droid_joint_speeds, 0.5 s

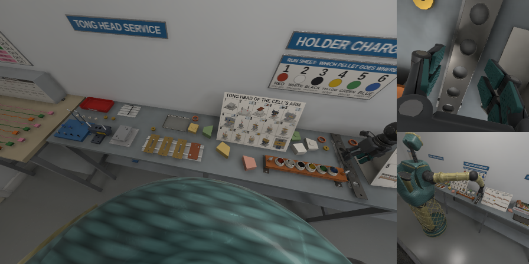R joints 123 66 17 84 -69 -52 0, 656 -722 914, -2 -1 -100, 3 -100 1, 63. Torso joints 797. Base. Camera 121 9 1636, 57 14 -81, 23 -97 0

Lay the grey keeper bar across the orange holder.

[-0.19, -0.03, 0.06, -0.07, 0.05, 0.10, -0.04, 0.44, 0.001, 0.000, 0.000, 0.000]
